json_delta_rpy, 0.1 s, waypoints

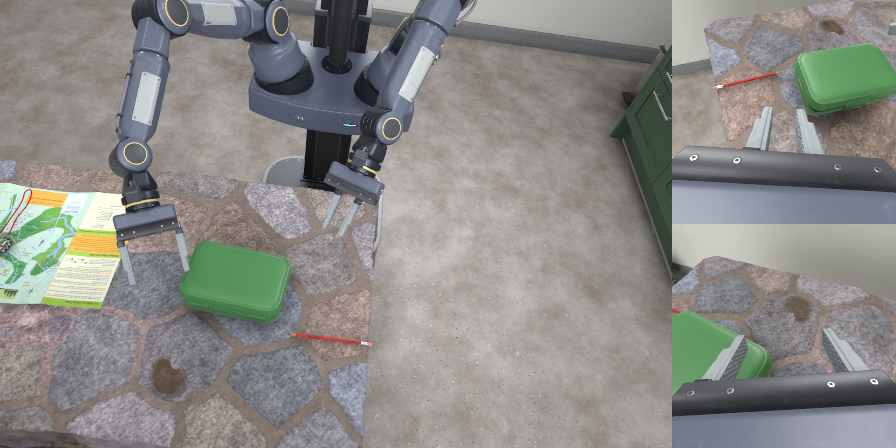R 775 -275 129, 74 37 -56, 45 -89 0, 88. L 635 47 159, 69 -29 -66, -39 -92 1, 26. Camera 1293 26 1010, -62 2 -79, -9 99 10

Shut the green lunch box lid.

{"right": {"position": {"x": -37.9, "y": 45.4, "z": 2.6}, "rotation": {"roll": -1.6, "pitch": 3.5, "yaw": -10.0}}, "left": {"position": {"x": 0.1, "y": 0.4, "z": 0.0}, "rotation": {"roll": 0.1, "pitch": -0.1, "yaw": 0.7}}}
